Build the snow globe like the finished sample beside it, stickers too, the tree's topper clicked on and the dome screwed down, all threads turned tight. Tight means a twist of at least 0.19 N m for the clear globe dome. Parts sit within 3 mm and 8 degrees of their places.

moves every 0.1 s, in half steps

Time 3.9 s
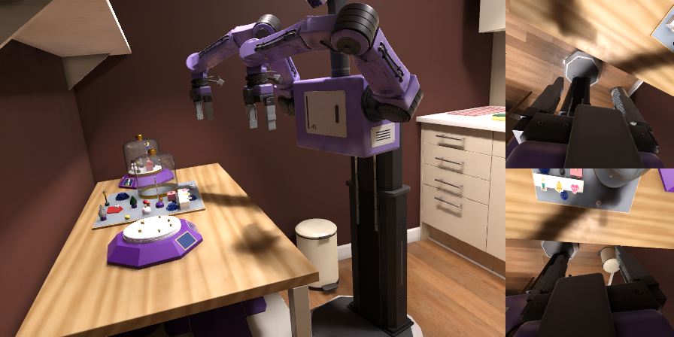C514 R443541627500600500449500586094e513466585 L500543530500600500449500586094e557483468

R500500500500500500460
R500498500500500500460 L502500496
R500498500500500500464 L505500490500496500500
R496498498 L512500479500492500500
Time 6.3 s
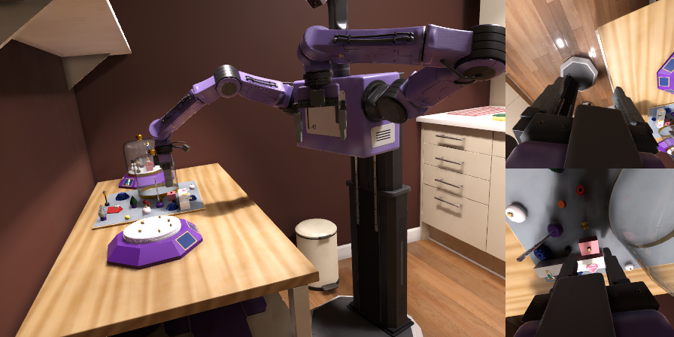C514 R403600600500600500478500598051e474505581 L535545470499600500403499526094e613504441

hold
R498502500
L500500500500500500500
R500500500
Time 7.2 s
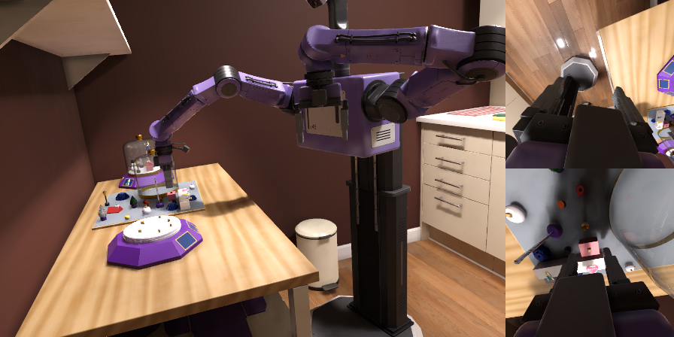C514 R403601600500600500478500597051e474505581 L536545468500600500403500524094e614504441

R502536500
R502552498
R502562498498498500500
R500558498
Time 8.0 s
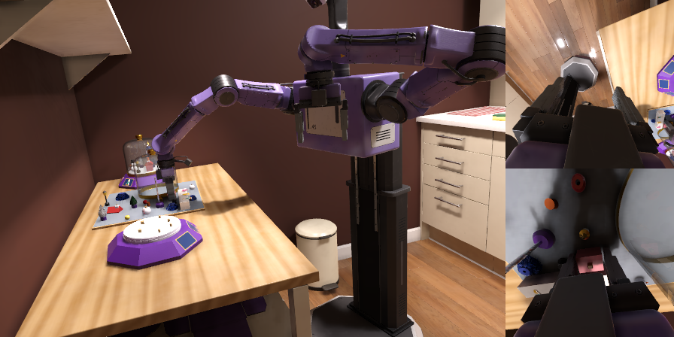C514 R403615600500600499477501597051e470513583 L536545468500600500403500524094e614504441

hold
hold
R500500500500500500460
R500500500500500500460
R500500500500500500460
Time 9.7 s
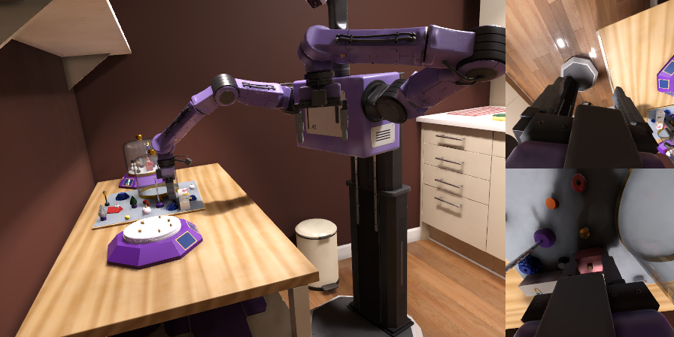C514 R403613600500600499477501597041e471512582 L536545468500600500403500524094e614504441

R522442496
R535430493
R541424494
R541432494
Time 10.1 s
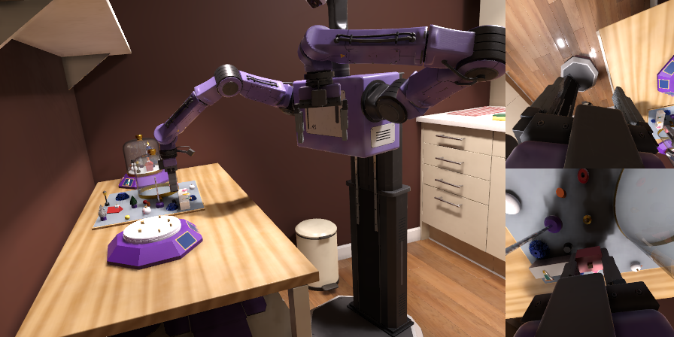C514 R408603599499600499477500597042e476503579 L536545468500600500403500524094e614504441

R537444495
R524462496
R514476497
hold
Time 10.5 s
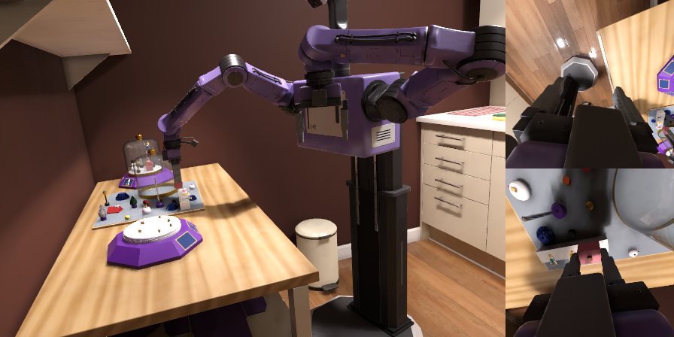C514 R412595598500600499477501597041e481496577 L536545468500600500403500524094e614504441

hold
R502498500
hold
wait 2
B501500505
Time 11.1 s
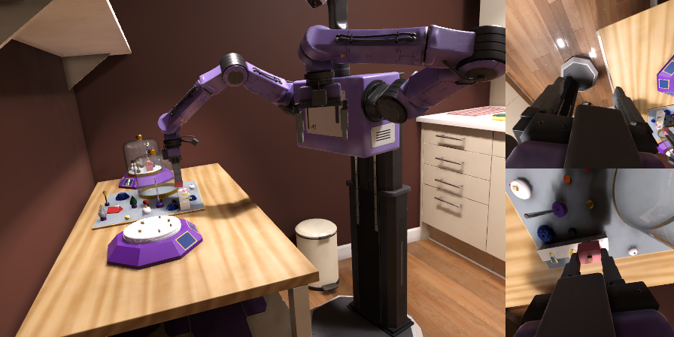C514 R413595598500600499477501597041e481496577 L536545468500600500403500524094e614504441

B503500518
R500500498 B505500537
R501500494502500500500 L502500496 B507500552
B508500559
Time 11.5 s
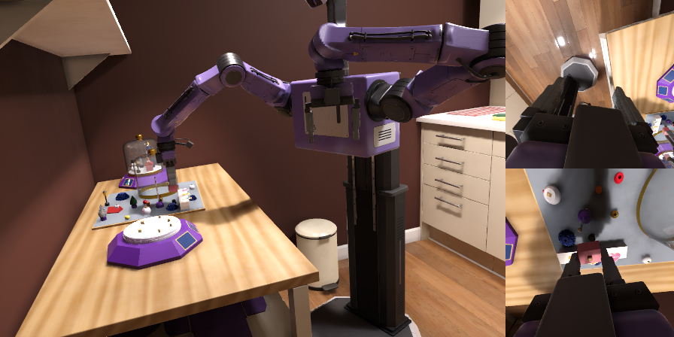C514 R409595581500600499468501595041e479496566 L544545464500600500401500515094e624504443

B508500557
L502500500 B507500547
B505500531
hold
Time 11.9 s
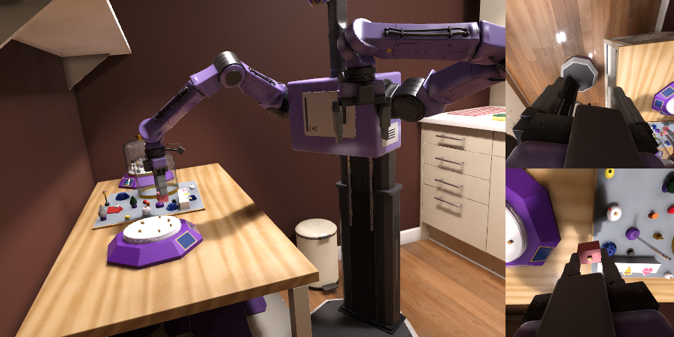C514 R407595554500600500455500589041e478496550 L557546457500600500400500501094e640504449

R497500506 L496498504
hold
hold
hold
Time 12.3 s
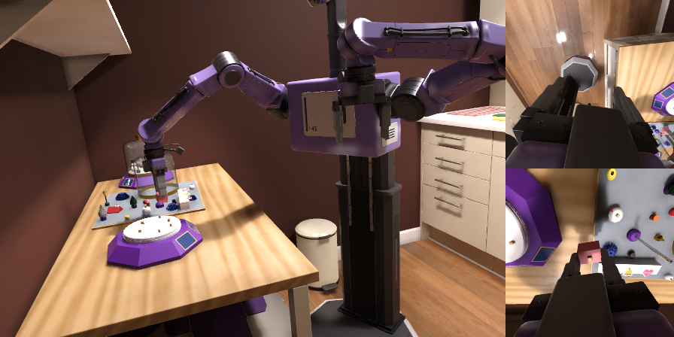C514 R407595554500600500455500589041e478496550 L557545458500600500400500501094e639504449

hold
hold
hold
hold
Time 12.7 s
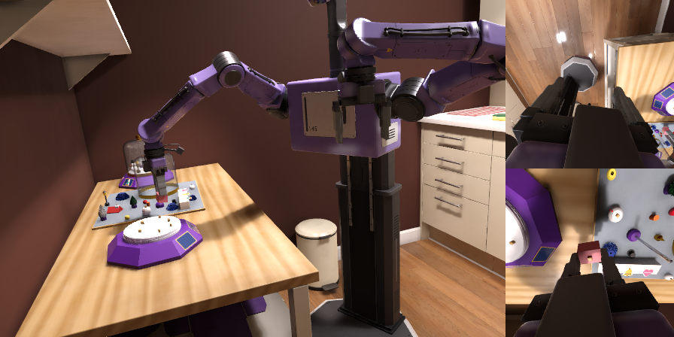C514 R407595554500600500455500589041e478496550 L557545457500600500400500501094e639504449

R500498498
R501496492
R498492476500502500500
R496490455
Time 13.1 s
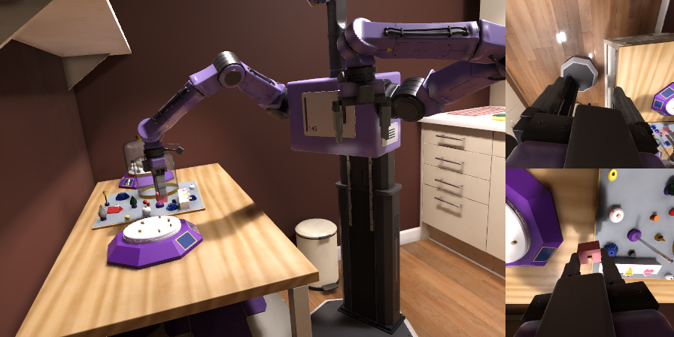C514 R407595554500600500455500589041e478496550 L557545458500600500400500501094e639504449

R495488425500506500500
R493488397500506500500
R491490373500508500500
R489494358500510500500
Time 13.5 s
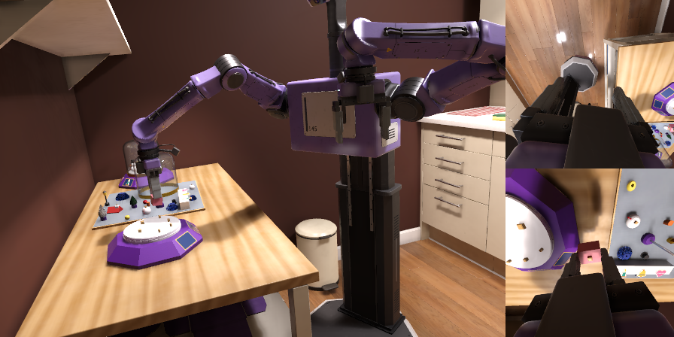C514 R405592539500600500458500591041e479499547 L557545458500600500400500501094e639504449

R489504352498510500500e492562473
R489510356498510500500
R491518375498508500500
R493522397498506502500
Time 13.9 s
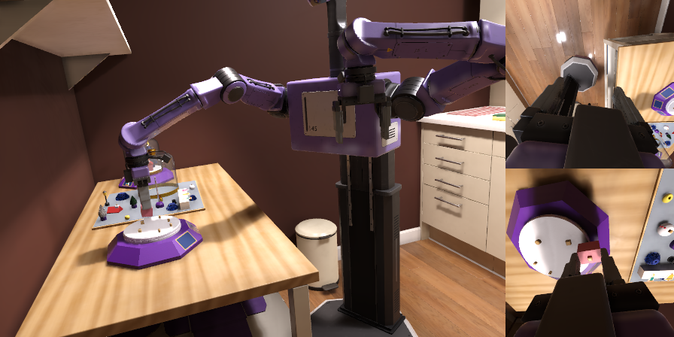C514 R403593516501600501463500593041e477510543 L557545457500600500400500501094e639504449

R496526429498504502500
R501528448
R496532476
hold
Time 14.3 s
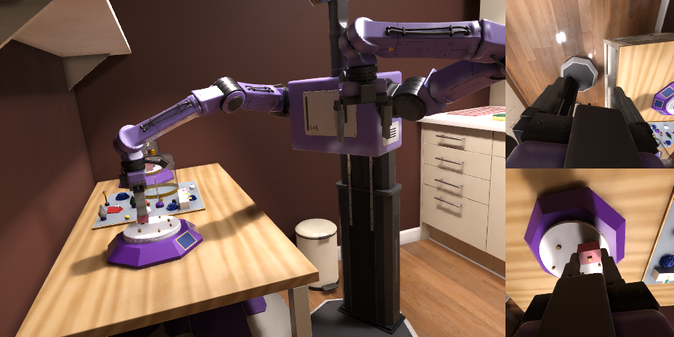C514 R404595506499600500464500593041e475516543 L558545458500600500400500501094e639504449

R494526495
hold
hold
hold
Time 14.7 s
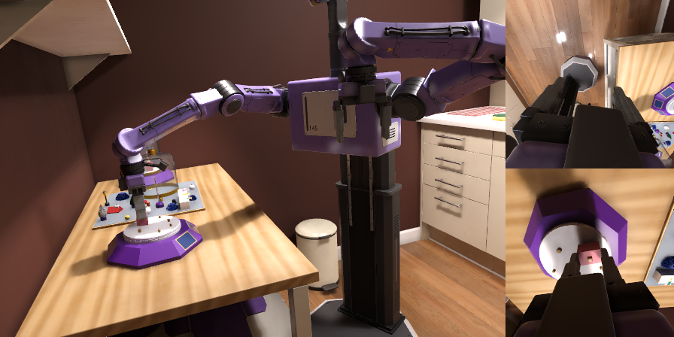C514 R403596506499600500465500594041e474518543 L557545458500600500400500501094e639504449

hold
hold
R496504498500500500500
hold
hold
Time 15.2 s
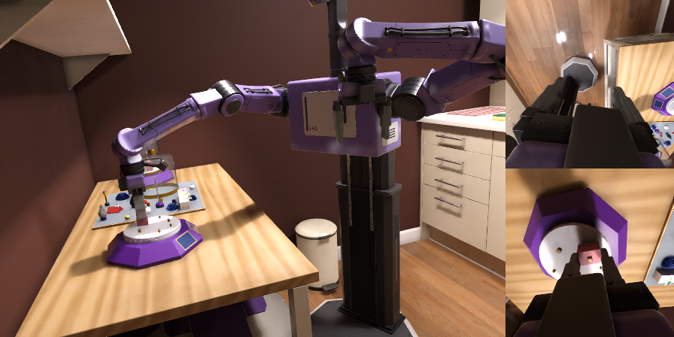C514 R403596506500600501465499594041e474518543 L557545458500600500400500501094e639504449

hold
R498502498500500500500
hold
hold
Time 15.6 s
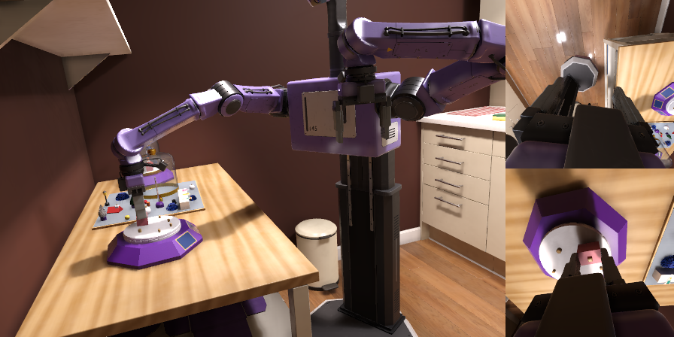C514 R403596506500600501465499594041e474518544 L557545458500600500400500501094e639504449

hold
R500500500500500500500
hold
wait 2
R500500500500500500510
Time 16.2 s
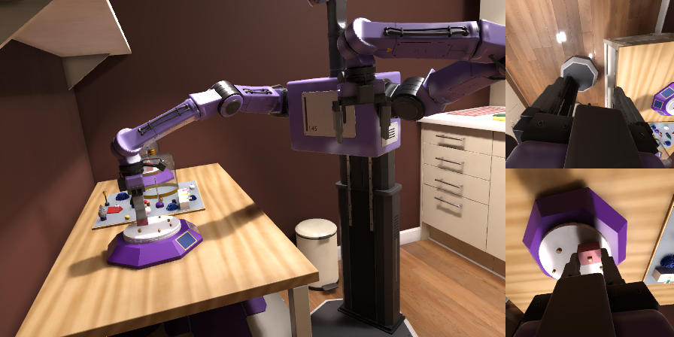C514 R403596506501600502465498594041e474518544 L557545458500600500400500501094e639504449

hold
hold
hold
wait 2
R500500500
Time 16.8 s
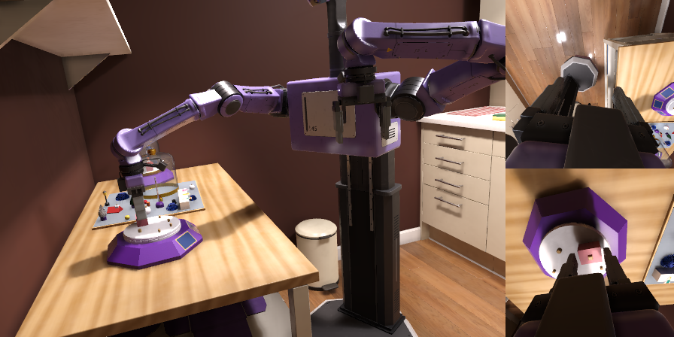C514 R403596506501600502465498594051e474518544 L557545458500600500400500501094e639504449

hold
R500506498498500502500
R500510500496500502500
R502502500
R508490503
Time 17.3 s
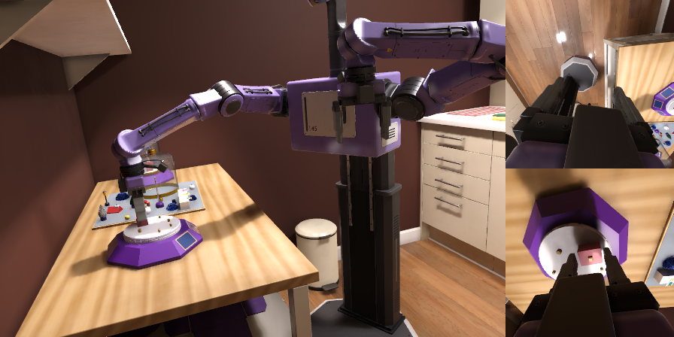C514 R403597506500600500465500594051e474518543 L557545458500600500400500501094e639504449

R520478506
R533472511
R541474514
R545480516
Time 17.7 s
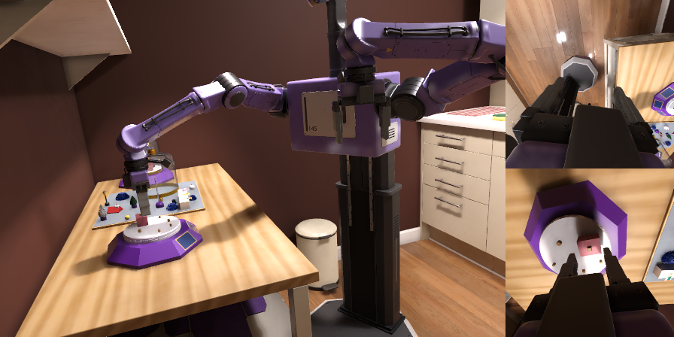C514 R407593507500600500465500594051e479511541 L557545458500600500400500501094e639504449

R537488513e533458493
R525494510e518470500
R514498505e508482503
hold
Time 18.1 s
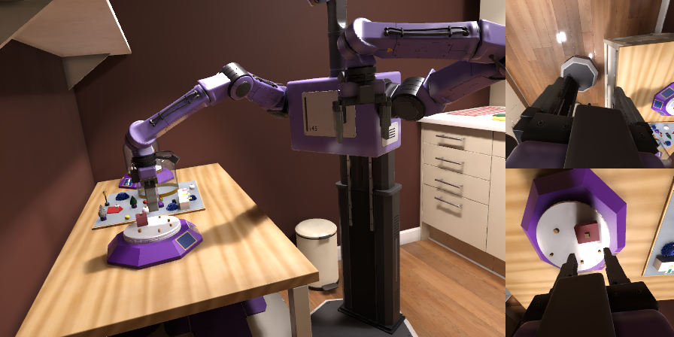C514 R412592509500600500465500594051e483505540 L557545458500600500400500501094e639504449

hold
hold
hold
B500500504
B500500511
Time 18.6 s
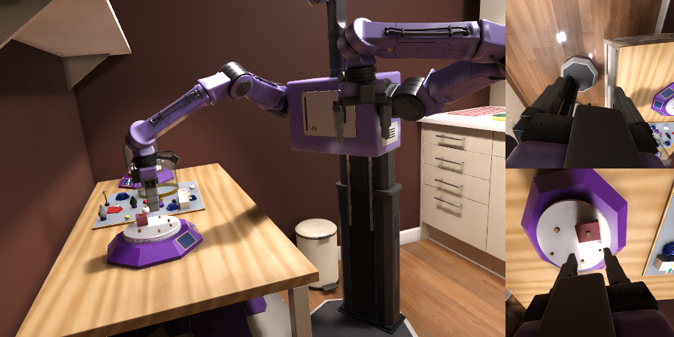C514 R412592509500600500465500594051e483505540 L557545457500600500400500500094e640504449

B500500520
R502500498 B500500529
B500500537
R502498498500498500500 L504500498 B500500545
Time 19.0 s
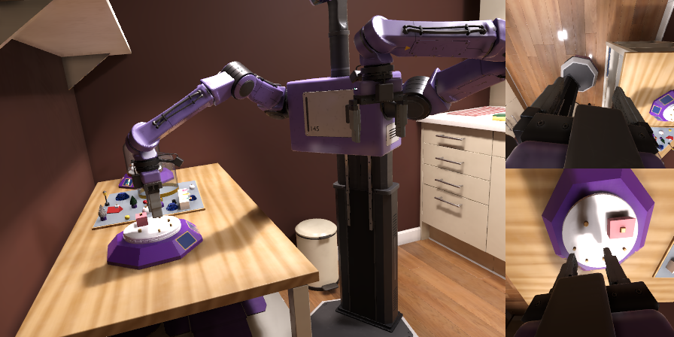C514 R419592493500600500456500590051e486505533 L568545456500600500400500491094e649504454

R502498498 B500500552
B500500558
R502500498 B500500564
B500500569
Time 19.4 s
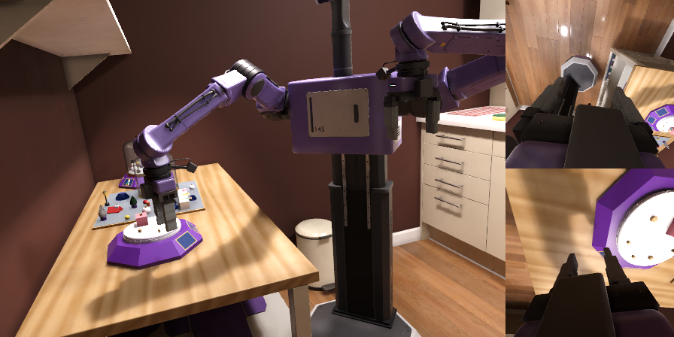C514 R435592465500600500440500580051e492505518 L588545456500600500404500473094e667504468

B500500573
B500500577
R502498500 B500500580
L502500502 B501500582
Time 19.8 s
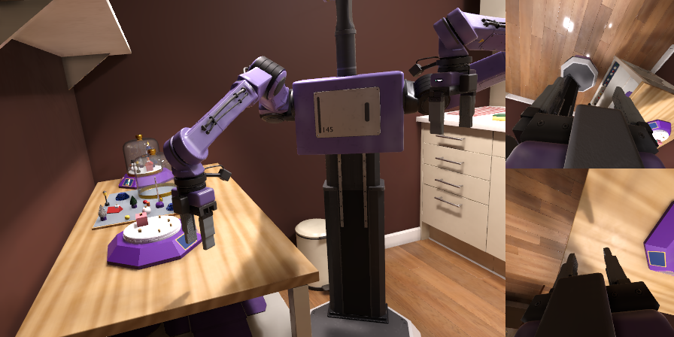C514 R462592435500600500423500564051e506505499 L613545462500600500413500451094e687504492

B501500583
R500500500 B500500583
B500500582
B500500580
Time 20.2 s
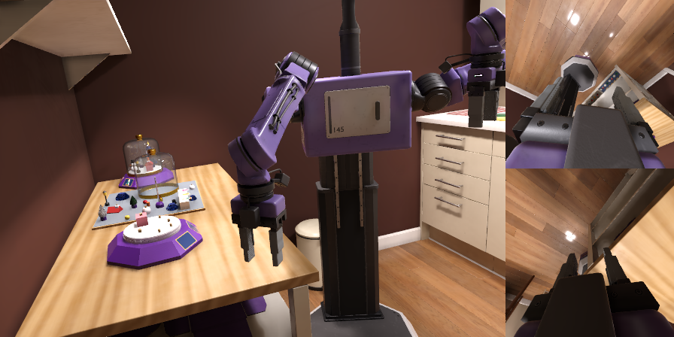C514 R498592410500600500409500543051e524505484 L638545474500600500427500431094e702504521

B500500578
B500500574
B500500570
B500500564
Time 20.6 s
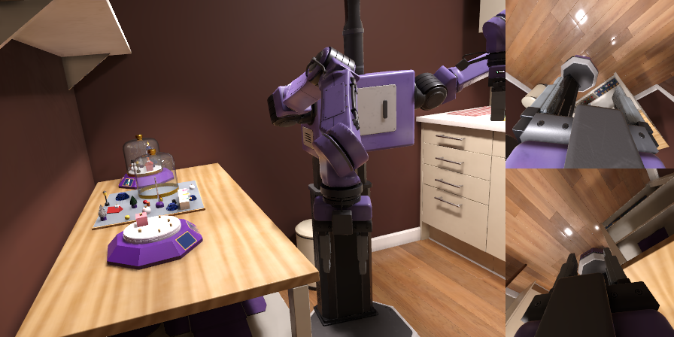C514 R530592398500600500403500524051e544505474 L655545487500600500442500418094e709504550

L498498500 B500500558
B501500552
R496500500 B500500545
L498500498 B500500537
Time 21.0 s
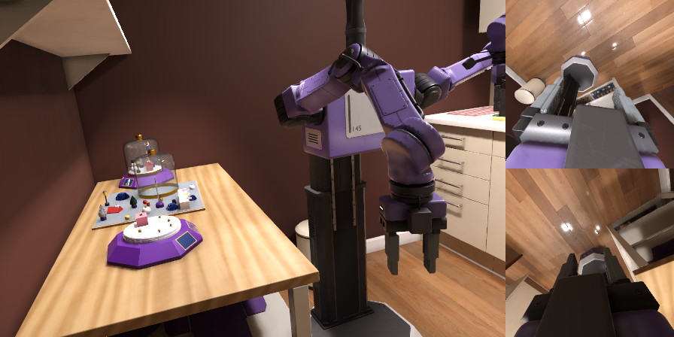C514 R558592392500600500400500508051e559505470 L666545501500600500456500410094e709504571

B500500529
B500500521
R496500500 B500500512
L498500498 B499500504
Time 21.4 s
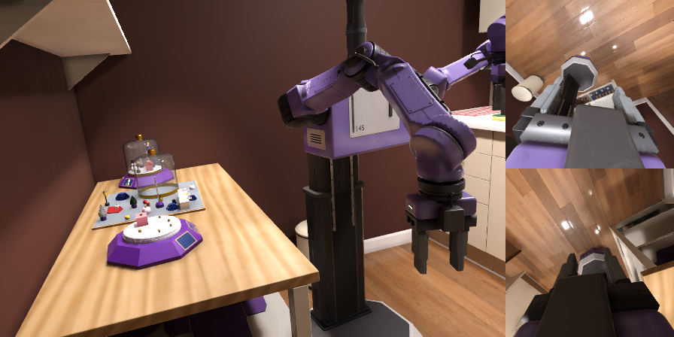C514 R569592391500600500400500501051e566505469 L670545507500600500462500407094e709504580

R496500500 B491500500
B478500500
B464500499
B452500499
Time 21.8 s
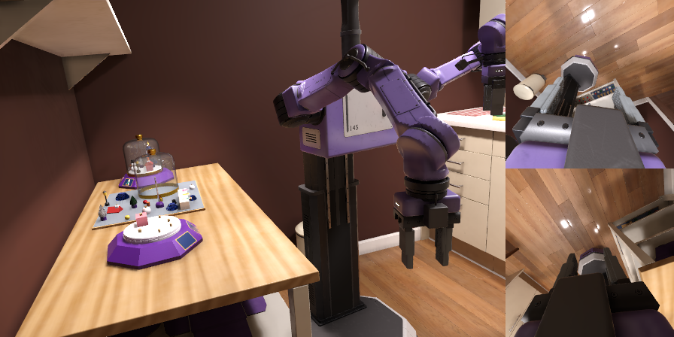C514 R566593398500600501400500501051e562505477 L667546513500600501463501407094e705504588

B444500499
B440500499
B439500499
B442500499
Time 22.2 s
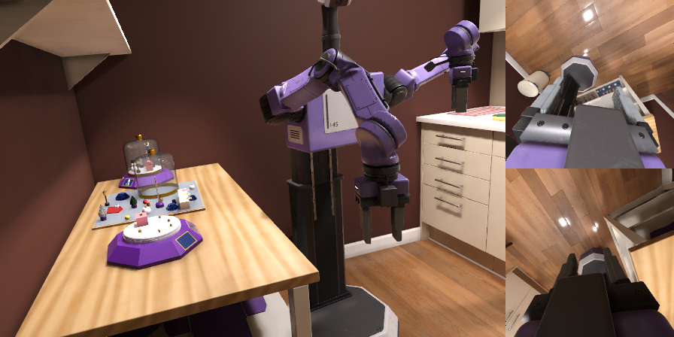C514 R554592426500600500400500501051e552505500 L656545541500600500463500407094e695504611

B448500499
B457500500
B468500500
B482500500
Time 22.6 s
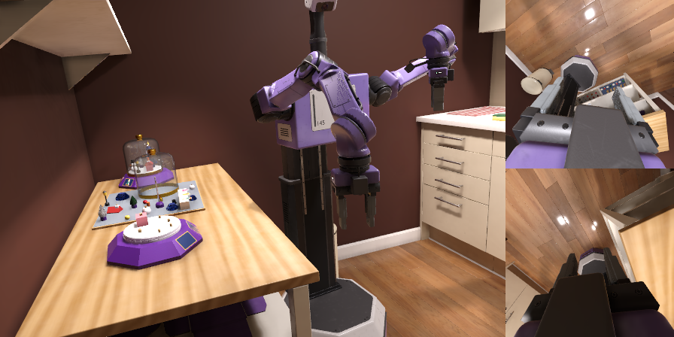C514 R547591442500600500400500501051e545504518 L648545558500600499462500407094e688504629

B494500498
B501500491
B502500481
R496502500500502500500 L498500498 B500500469
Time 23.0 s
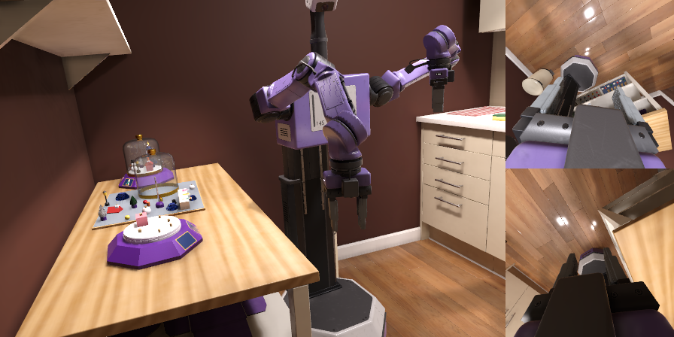C514 R541592441500600500400500505051e542505519 L647546552500600500459500409094e688504626

R494498503 B499500459
B500500449
L496498500 B500500441
R498502498 B500500434
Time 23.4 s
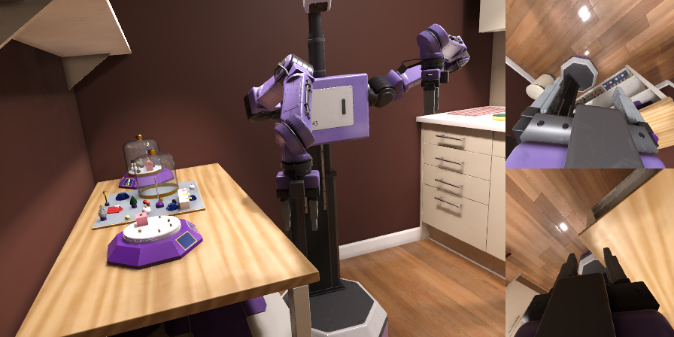C514 R517592446500600500402500520051e528504523 L637545542500600500447500415094e688504607

B500500428
B500500424
L496498502 B500500422
B500500421
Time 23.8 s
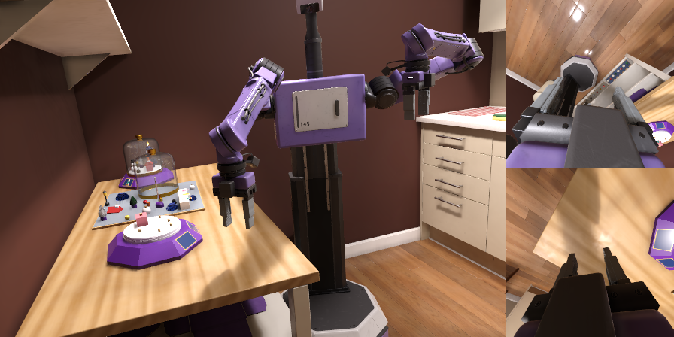C514 R479592459500600500409500541051e507504531 L618545525500600500429500429094e682504577

R500500500 B500500422
B500500424
B500500428
B500500434
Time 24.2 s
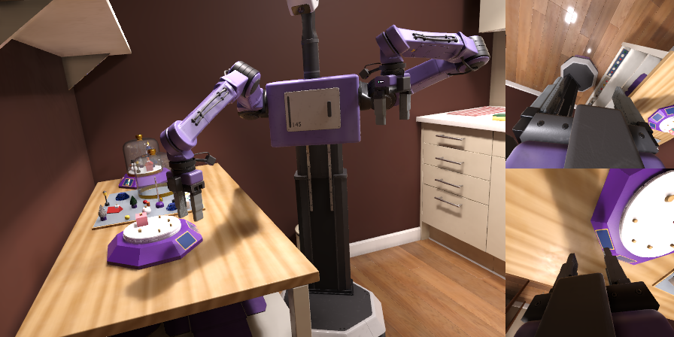C514 R442592483500600500422500563051e489504545 L593545512500600500414500450094e670504549

L502500502 B500500441
B500500450
B500500459
R502498498 B500500469
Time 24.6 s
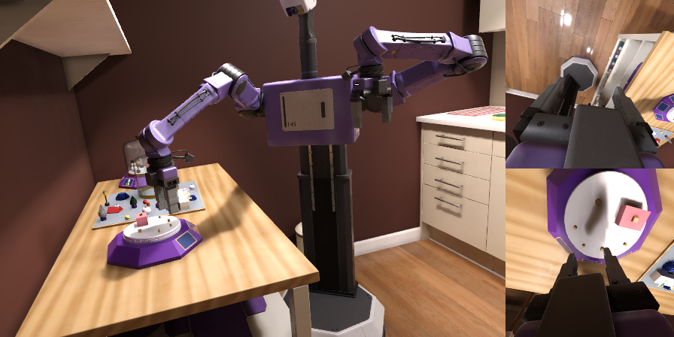C514 R424592501500600500432500573051e479504556 L578545508500600500407500463094e658504532

B500500479
R502500498 L502500500 B500500491
R504500496 L504500500
hold
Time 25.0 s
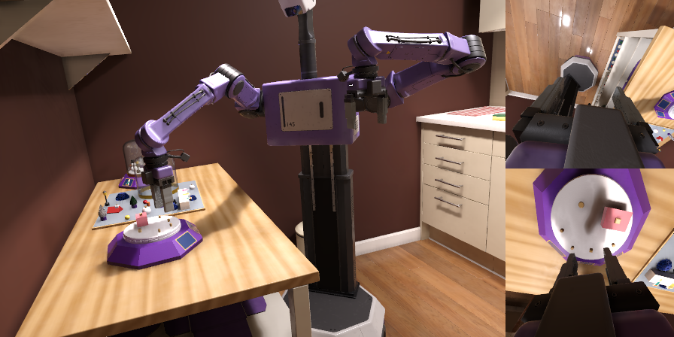C514 R422592504500600500434500575051e477504559 L575545507500600500406500465094e655504529

hold
hold
R498500502
hold
